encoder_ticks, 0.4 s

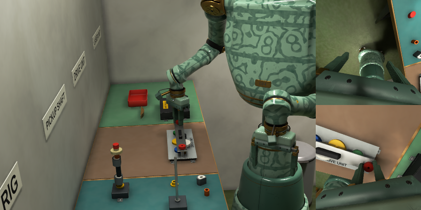R joints -43 17 18 122 54 -96 46, 123 -382 62, 1 0 -100, -39 -92 0, 26. L joints 13 -2 -18 97 55 -138 71, 389 136 125, 0 0 -100, 0 -100 0, 110. Torso joints 493. Base. Camera 1496 509 808, -75 -54 -38, -57 82 -6
1561,2237,2253,3433,2659,953,2571,26,2196,2028,1848,3150,2669,474,2854,110,493,0,0,2048

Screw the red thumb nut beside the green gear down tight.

1650,2036,2385,3430,2630,835,3035,0,2196,2028,1850,3151,2670,472,2855,110,492,0,0,2048
